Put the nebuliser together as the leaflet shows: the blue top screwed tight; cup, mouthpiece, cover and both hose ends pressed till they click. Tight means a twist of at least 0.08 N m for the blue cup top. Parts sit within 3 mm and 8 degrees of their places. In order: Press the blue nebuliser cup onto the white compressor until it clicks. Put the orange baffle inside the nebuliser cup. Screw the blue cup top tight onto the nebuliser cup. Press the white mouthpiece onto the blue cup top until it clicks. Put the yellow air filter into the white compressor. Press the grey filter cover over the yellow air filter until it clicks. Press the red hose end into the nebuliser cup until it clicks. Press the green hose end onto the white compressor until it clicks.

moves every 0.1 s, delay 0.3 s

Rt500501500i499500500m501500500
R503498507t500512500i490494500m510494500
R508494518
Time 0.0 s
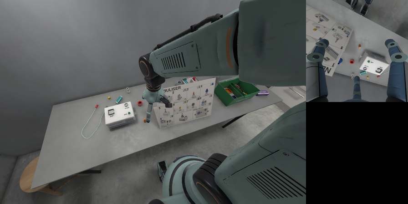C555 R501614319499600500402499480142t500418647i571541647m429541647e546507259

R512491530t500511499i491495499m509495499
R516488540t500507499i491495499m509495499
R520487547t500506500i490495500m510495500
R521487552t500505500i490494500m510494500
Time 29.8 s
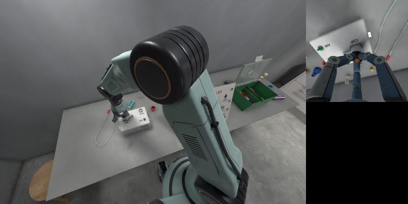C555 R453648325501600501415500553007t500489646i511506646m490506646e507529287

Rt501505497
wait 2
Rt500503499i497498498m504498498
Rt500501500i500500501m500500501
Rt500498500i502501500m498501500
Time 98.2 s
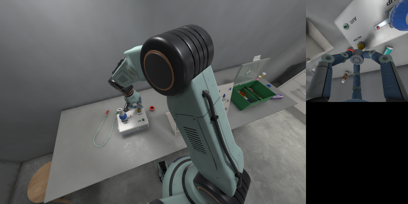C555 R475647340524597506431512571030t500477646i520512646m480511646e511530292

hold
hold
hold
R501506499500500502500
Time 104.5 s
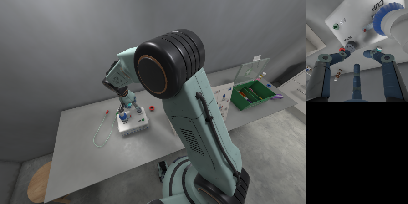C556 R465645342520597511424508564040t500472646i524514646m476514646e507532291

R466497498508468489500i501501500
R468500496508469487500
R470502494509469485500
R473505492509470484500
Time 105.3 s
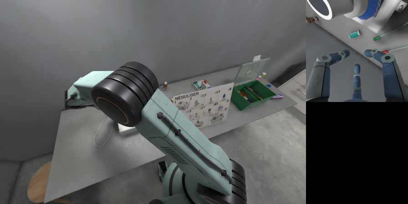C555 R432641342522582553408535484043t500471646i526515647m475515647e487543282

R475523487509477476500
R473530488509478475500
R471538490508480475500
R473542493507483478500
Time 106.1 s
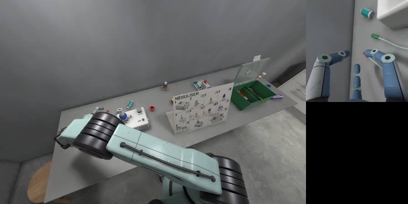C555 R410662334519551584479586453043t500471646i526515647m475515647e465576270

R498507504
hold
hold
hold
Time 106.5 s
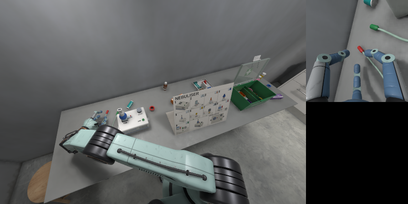C556 R404673335518545587491589456043t500471646i526515647m475515647e462592269

hold
R505506508500499500500t500504500i496497500m504497500
R509512516500498500500
R508514521500498500500t500504500i496497500m505497500
R505512521500498500500t500504500i496498500m504498500
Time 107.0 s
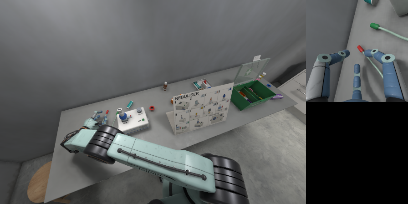C555 R404674336518545587491589456043t500471646i526515647m475515647e462593269

R503509518t500503499i496498498m504498498
R502506512t500503500i498499500m501499500
R501504506t500503499i496498498m505497498
Rt500506498i492497497m509496497
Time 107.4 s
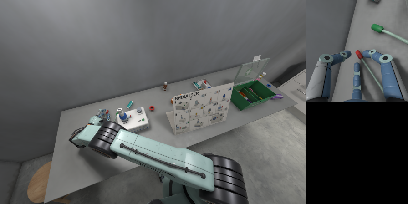C556 R407679344515545588492589455033t500475646i521512647m480512647e463595274

R500502501t500509496i488495495m513494494
Rt500498501i502504502m496503502
Ri506506504m492506504
Rt500494503i508507504m490507504
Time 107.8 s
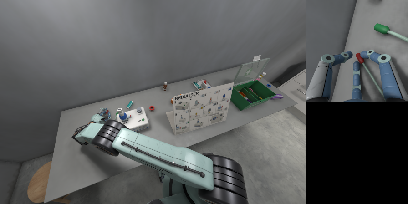C555 R408680347515545588492589455022t500480645i517508644m484508645e463597276

Ri507507504m493506503
Rm494506502
Ri505506502
hold
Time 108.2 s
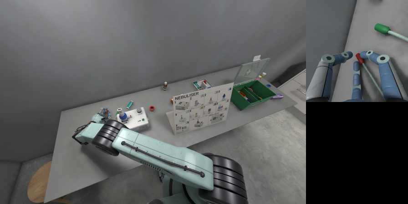C555 R408680347515545588492589455024t500479646i517508646m482509646e463597276

Rm497505501
R500501499i503506501m498505501
R500500499
R500500499m499505500
Ri501504500m500503500
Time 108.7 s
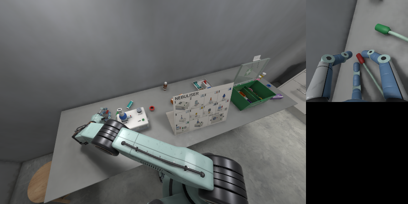C555 R407680347515545588492589455029t500478647i520510647m479511647e463596276

hold
Ri500503500m501502500
Ri499503500
Ri499502500m502501500
Ri497498501m503498501
Ri496497500
Ri497498500m501498501
Rm501499500
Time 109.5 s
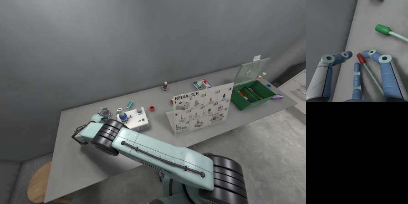C555 R408680347515545588492589455031t500478647i521512647m479513647e463596276

Rm501499500
hold
hold
Rm501500500
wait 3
R500499500
hold
hold
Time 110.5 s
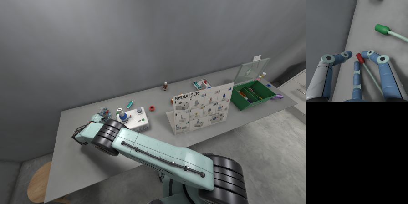C555 R408680347515545588492589455026t500478647i518510648m482510648e463596276

hold
Ri495497498m506496497
Ri493496497m507496497
Rm507496497
Ri494496497m507496497
Ri494496497m506496497
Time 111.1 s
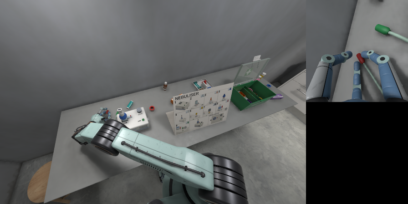C555 R408680347515545588492589455025t500478647i517510647m483510648e463596276

Ri494497496m506497496
Ri493498496m507498496
Ri493499497m507499497
hold
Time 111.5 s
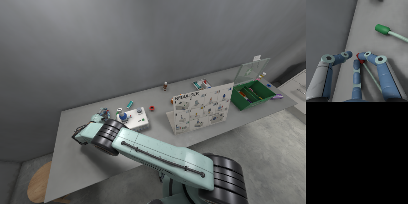C555 R408680347515545588492589455015t500478646i512505645m490505645e463596276

hold
R500497500
R500495500
R500493500
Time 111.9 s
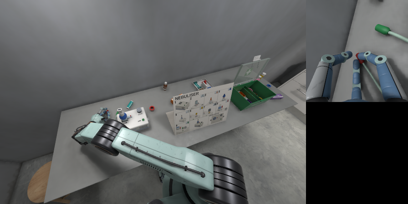C555 R408680347515545588492589455014t500478646i511505644m490504644e463596276

R500492500
R500493500
R500496500
R500498500
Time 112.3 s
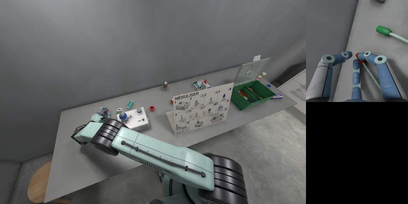C555 R408678347515545588492589455014t500478646i511505644m490504645e464594276

R500499500500501500500
hold
hold
Ri489496497m511496495
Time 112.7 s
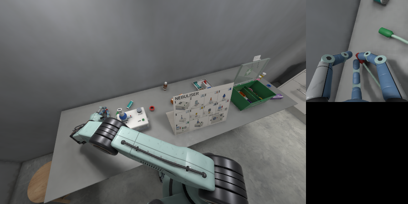C555 R408676347515545588492589455014t500478646i511505644m490504645e464592276

Ri482492488m518492488
Rm518493488
Rm517497490
Rm513499492
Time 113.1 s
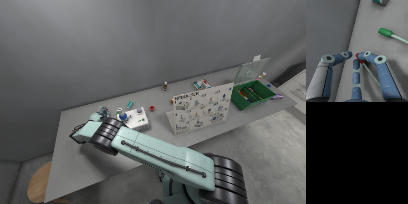C555 R408676347515545588492589455014t500478646i511505645m490504645e464592276

hold
hold
hold
hold
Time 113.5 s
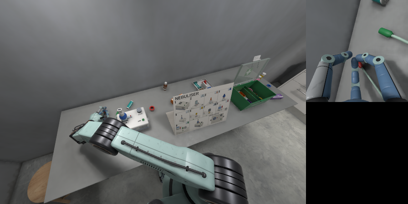C555 R408676347515545588492589455006t500478646i505501641m497496639e464592276

Rt500498500i520509507m472519515
hold
Rm473518514
Rm489510505
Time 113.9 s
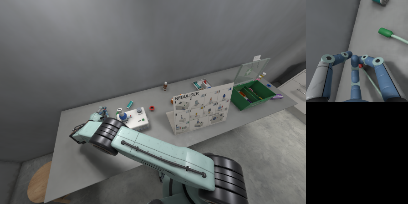C555 R408676347515545588492589455008t500478646i500503639m507491631e464592276

Ri503501501
hold
hold
hold
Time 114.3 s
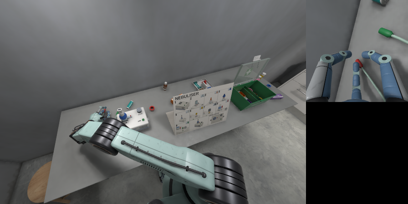C555 R408676347515545588492589455030t500476647i519512646m480509646e464592276

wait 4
R494500498500496500500t500502499i498499499m502499499
R488502497500493500500t500505498i494496497m507496497
R487506501500494500500t500501500i499499500m502499500
R489510505500496500500t500504499i495497498m506497498
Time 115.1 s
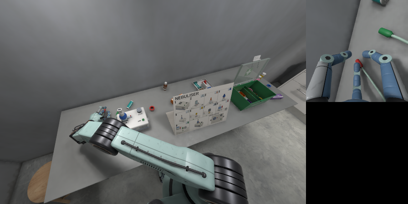C555 R408676347515545588492589455032t500476646i521512646m480512647e464592276

R493510508t500507497i491495496m509495496
R497507508t500500501i500500501m501500500
R500504505t500502499i497498499m503498499
Rt500497502i503502503m497502503
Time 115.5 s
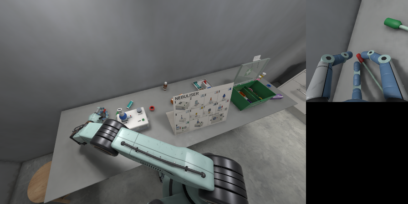C555 R402678347508545589496589455024t500479646i518510645m483509645e463595276

Rt500498502i504503503m495503503
Rt500497502i504503502
hold
hold
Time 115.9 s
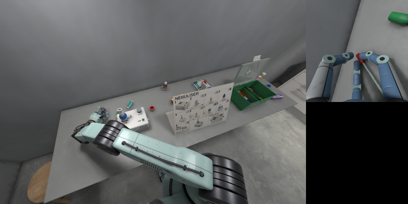C555 R402680349508545589496589455016t500482645i514508644m488507644e464598276

hold
R500501500
hold
Ri501500501
hold
Ri501501501
Ri497499501m503498501
Ri493497497m507496497
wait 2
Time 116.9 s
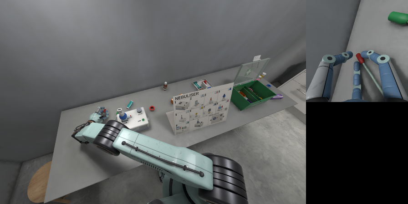C555 R402680349508545589496589455025t500479647i518510647m483510647e464598276

Rm502500499
hold
hold
Ri498500499
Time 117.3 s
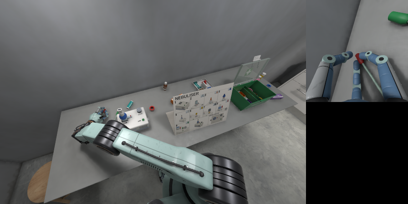C555 R402680349508545589496589455017t500479647i513507645m487506645e464599276

hold
hold
R500498500
R500495500
R500493500
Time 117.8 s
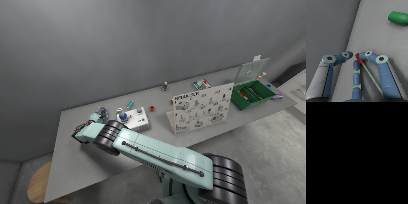C555 R402680349508545589496589455018t500479647i513507645m487507645e464599276

R500493500
R500493500
R500495500
hold
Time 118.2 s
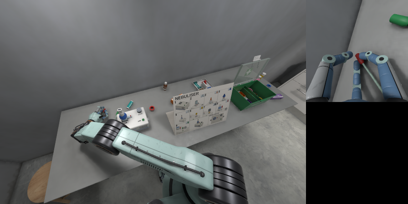C555 R402678349508545589496589455018t500479647i513507645m487507645e464597276

R500499500
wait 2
Ri490495499m511494497
Ri483491489m517491489
hold
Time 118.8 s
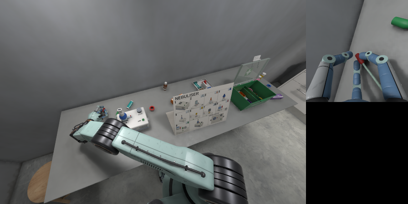C555 R402676349508545589496589455018t500479647i513507645m487507645e464595276

Ri485495489m515496490
Ri487500493m513500493
Ri487502494
hold
